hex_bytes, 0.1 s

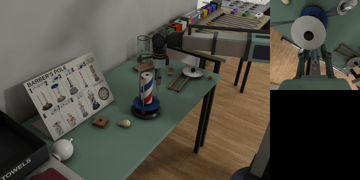R 118 703 1126, 0 100 0, -5 0 100, 36. Base. Camera 893, 0 56 83, 100 0 0

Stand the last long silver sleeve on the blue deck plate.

8018007A58008008009F9800800800
